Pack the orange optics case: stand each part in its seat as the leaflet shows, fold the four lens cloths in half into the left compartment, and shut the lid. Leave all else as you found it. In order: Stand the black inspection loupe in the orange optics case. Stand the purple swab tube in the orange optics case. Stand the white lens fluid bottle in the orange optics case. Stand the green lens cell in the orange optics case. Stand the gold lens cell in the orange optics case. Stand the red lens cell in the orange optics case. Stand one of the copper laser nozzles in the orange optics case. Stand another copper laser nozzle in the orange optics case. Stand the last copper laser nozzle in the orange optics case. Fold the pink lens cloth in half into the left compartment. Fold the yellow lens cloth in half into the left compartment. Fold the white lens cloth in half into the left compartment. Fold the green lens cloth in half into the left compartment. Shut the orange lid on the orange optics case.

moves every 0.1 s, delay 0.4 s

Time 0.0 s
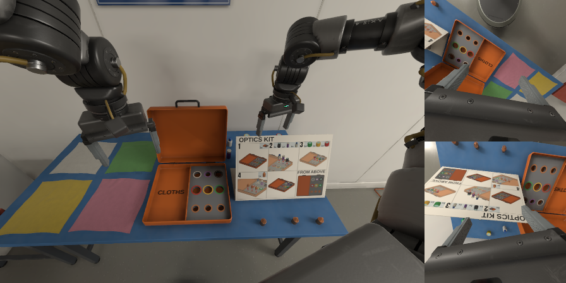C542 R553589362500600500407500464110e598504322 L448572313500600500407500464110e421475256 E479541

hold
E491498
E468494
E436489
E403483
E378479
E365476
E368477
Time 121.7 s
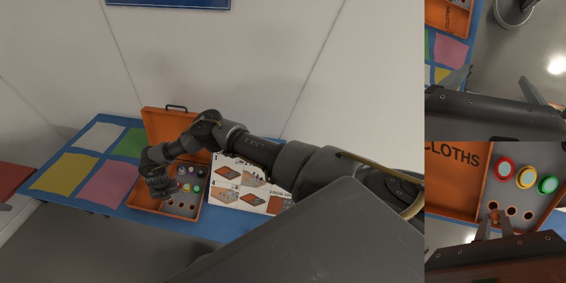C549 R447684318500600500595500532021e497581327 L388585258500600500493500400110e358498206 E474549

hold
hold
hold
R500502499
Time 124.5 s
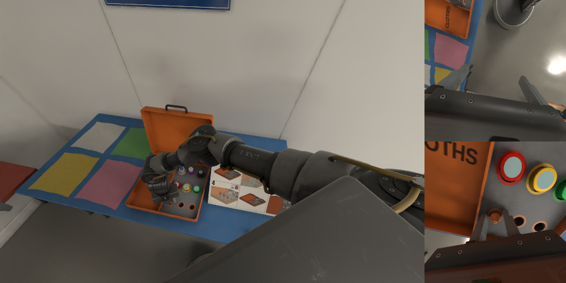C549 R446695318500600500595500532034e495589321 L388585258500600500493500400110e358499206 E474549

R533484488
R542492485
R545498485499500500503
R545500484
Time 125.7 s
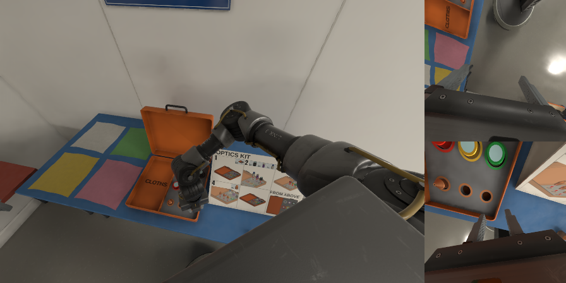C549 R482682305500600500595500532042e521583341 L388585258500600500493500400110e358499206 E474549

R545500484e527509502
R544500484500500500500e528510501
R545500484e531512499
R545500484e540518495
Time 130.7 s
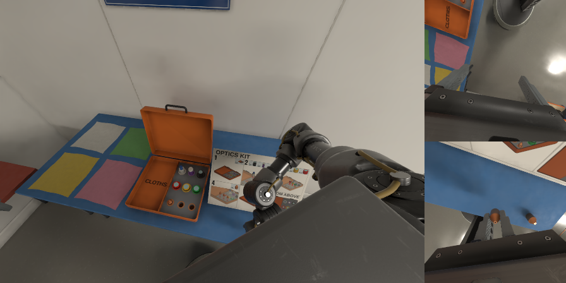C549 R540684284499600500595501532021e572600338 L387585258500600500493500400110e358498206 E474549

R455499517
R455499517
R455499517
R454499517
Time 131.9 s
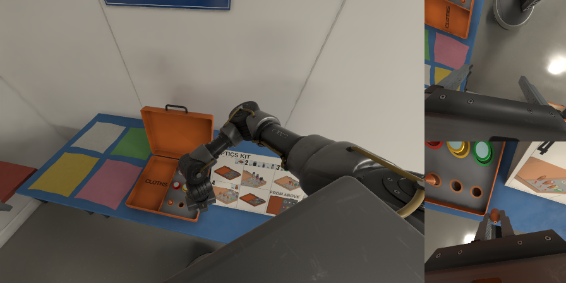C549 R484678305500600499595500532021e525584342 L388585258500600500493500400110e358498206 E474549

R481520508
R491522504e494517489
R497518503
R499513502
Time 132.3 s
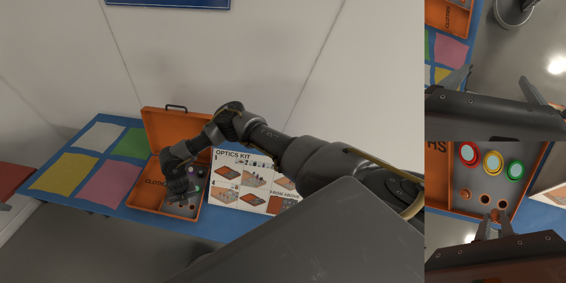C549 R465679312500600499595500532021e513581338 L388585258500600500493500400110e358498206 E474549

R500507501
hold
hold
hold
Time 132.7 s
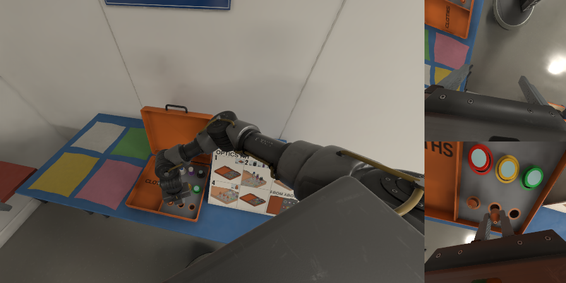C549 R459687315500600499595500532021e509587333 L388585258500600500493500400110e358498206 E474549

R501500500
R500502499
R500504499
R499505499
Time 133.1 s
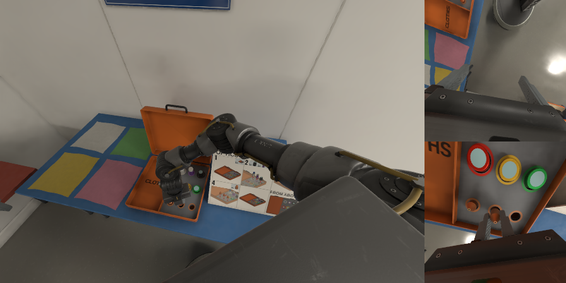C549 R459689315500600500595500532021e509588333 L388585258500600500493500400110e358498206 E474549

R500505500
R500505500
R501505500
R501505499
R500505500
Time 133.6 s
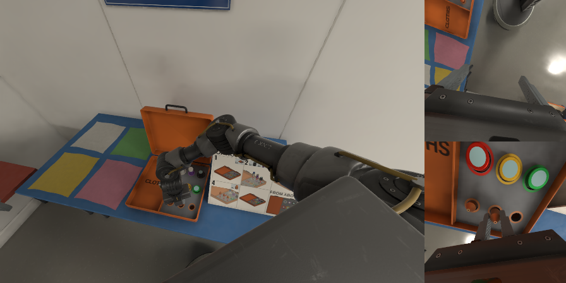C549 R459691315500600500595500532021e508589332 L388585258500600500493500400110e358498206 E474549

R500505500
R500505500
hold
R500501500
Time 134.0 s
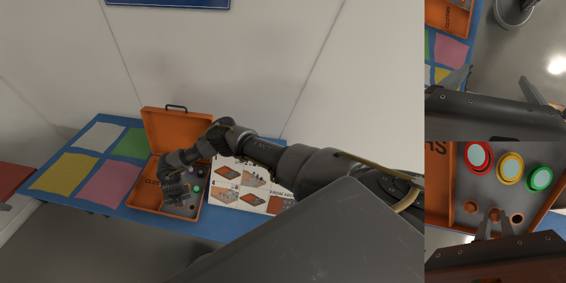C549 R459693315500600500595500532021e508590331 L388585258500600500493500400110e358498206 E474549

hold
hold
R500500500500500499513
hold
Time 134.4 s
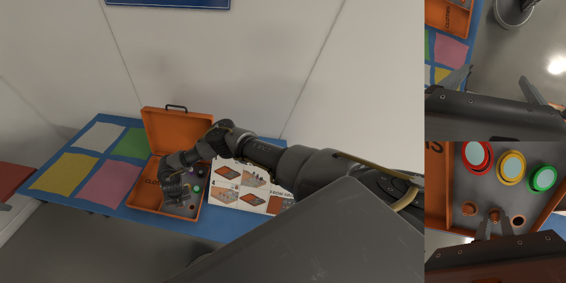C549 R459695315500600500595500532021e508592330 L388585258500600500493500400110e358498206 E474549

R500499500500500500500
hold
R500500500
hold
hold
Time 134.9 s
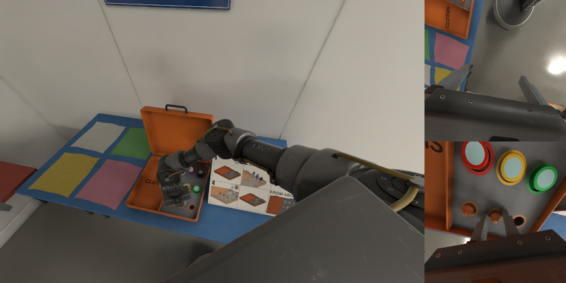C549 R459695315501600500595499532034e507592330 L388585258500600500493500400110e358498206 E474549

hold
R500493500
R501485500
R502476500
R506472498
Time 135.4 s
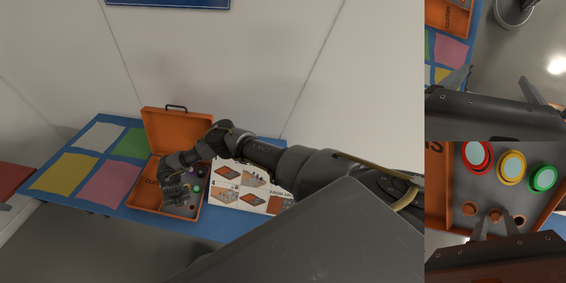C549 R459695315500600500595500532034e508592330 L388585258500600500493500400110e358498206 E474549

R519476493
R534485488
R542493486
R545498485500500500503
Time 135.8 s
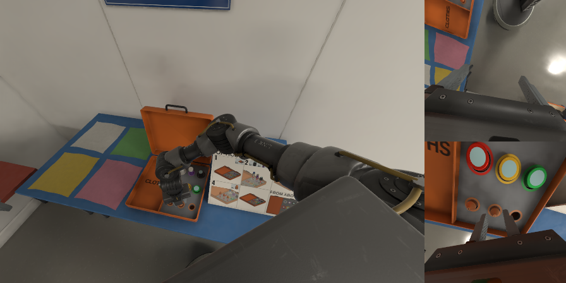C549 R460688315500600500595500532034e509588332 L388585258500600500493500400110e358498206 E474549

R546500484
R546500483499500500505
R546500483e528503507
R546501483
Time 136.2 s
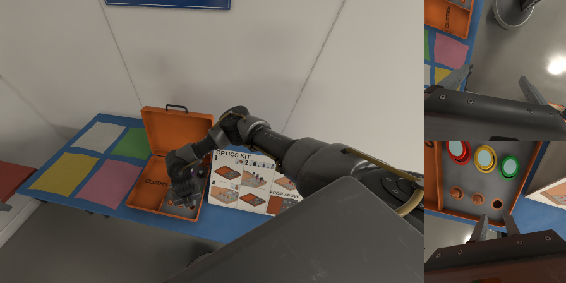C549 R474682310500600500595500532034e518586339 L388585258500600500493500400110e358498206 E474549

R545500484
R546500484500500499500
R546500484
R546501483500500500503
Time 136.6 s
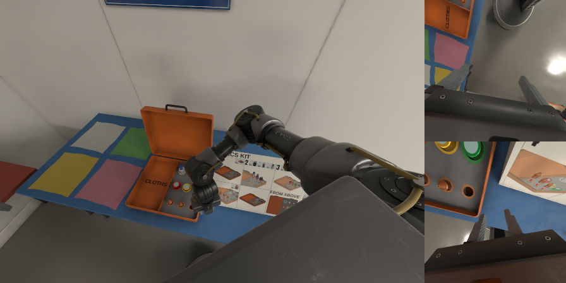C549 R494682303500600500595500532040e531588343 L388585258500600500493500400110e358498206 E474549

R545500484
R546500484
R545500484
R545500484
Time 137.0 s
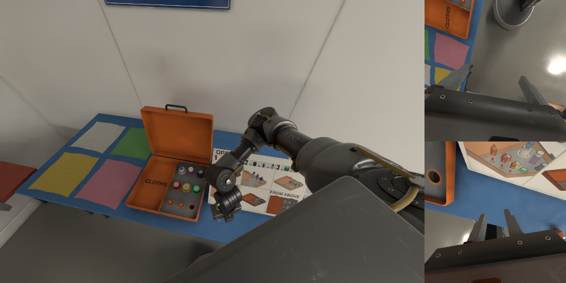C549 R513682296500600500595500532040e544590344 L388585258500600500493500400110e358498206 E474549

R545500484
R545500484
R545500484
R544500484
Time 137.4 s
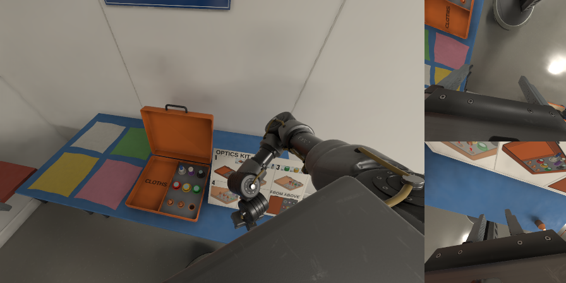C549 R532682289500600500595500532043e560594342 L388585258500600500493500400110e358498206 E474549

R541500485
R537501486
R529504489
R521508493
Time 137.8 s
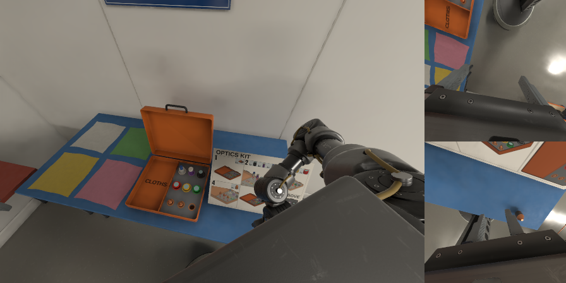C549 R551681283500600500595500532043e584596336 L388585258500600500493500400110e358498205 E474549

R512510497
R505509499
R501505500
Re499499502
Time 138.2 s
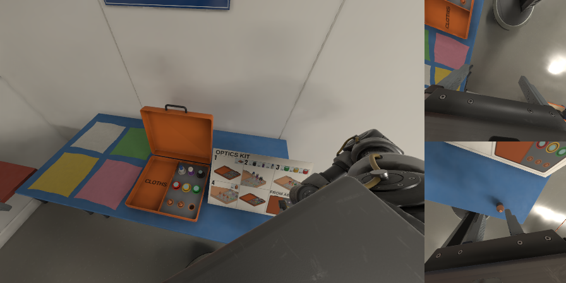C549 R566683277501600500595500532043e615591319 L387584258500600500493500400110e357498206 E474549

hold
R499500500
R499501500
R500507500
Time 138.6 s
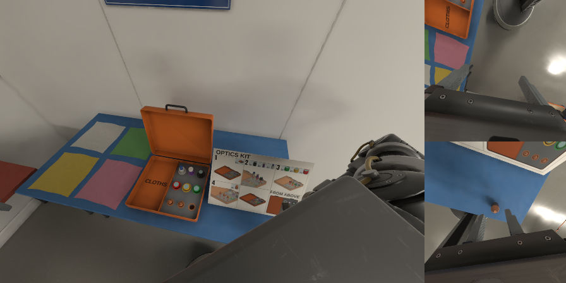C549 R569686276500600500595500532043e623589312 L388585258500600500493500400110e358498206 E474549

R500513500
R500518500
R500520500
R500517499
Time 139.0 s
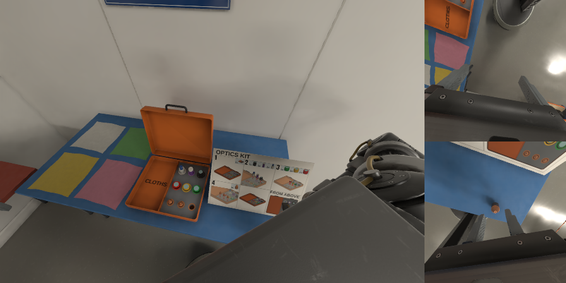C549 R568686277500600500595500532043e622589313 L388585258500600500493500400110e358498206 E474549

R500512500
R500506500
hold
R500500499
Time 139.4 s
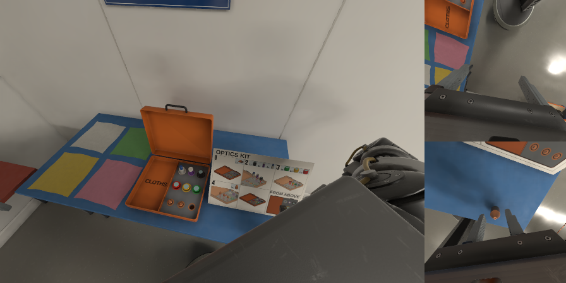C549 R569694276500600500595500532043e621593311 L388585258500600500493500400110e358498206 E474549

hold
R500500500500500500494
hold
R500500500500500500494
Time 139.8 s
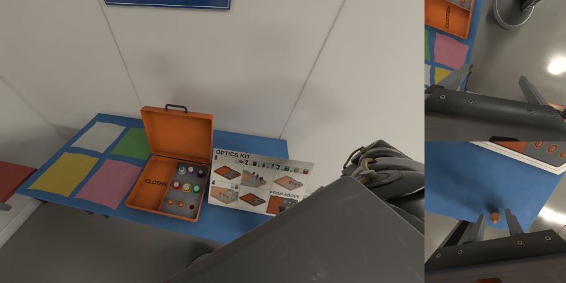C549 R569696277500600500595500532043e620594311 L388585258500600500493500400110e358498206 E474549

R500500500
R500500500500500500494
hold
R500500500500500500494
hold
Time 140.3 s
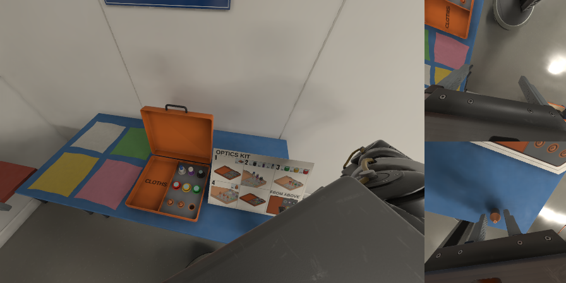C549 R569696276500600500595500532037e620594311 L388585258500600500493500400110e358498206 E474549

R500500500500500500494
hold
R500500500500500500494
hold
R500500500500500500494
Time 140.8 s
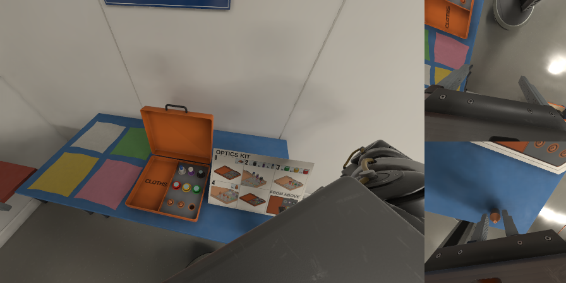C549 R569696276500600500595500532031e620594311 L388585258500600500493500400110e358498206 E474549

hold
R500500500500500500494
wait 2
R499493500
R499486501
R498478501
R495472502
